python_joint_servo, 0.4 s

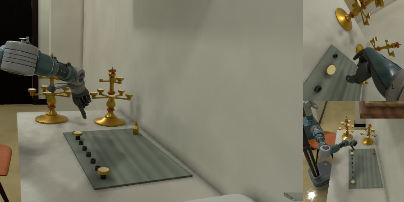R joints 67 105 -81 124 96 -34 -45, 402 -366 119, 28 -21 -94, 61 79 0, 41, tips 15 8 124, 15 85 125, 6 43 74, -10 40 66, -22 39 59. Torso joints 630. Base. Camera -601 -1403 495, 81 55 -20, 57 -82 7
arm.servo_j([1.163, 1.834, -1.416, 2.170, 1.667, -0.599, -0.778])
arm.gripper.move(0.041)
arm.move_thumb(0.015, 0.008, 0.124)
arm.move_index(0.015, 0.085, 0.125)
arm.move_middle(0.006, 0.043, 0.074)
arm.move_ring(-0.010, 0.040, 0.066)
arm.move_little(-0.022, 0.039, 0.059)
torso.move(0.630)
base.move(0.000, 0.000, 0.000)

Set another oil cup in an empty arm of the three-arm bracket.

arm.servo_j([1.172, 1.917, -1.601, 2.190, 1.803, -0.467, -1.102])
arm.move_little(-0.021, 0.039, 0.059)
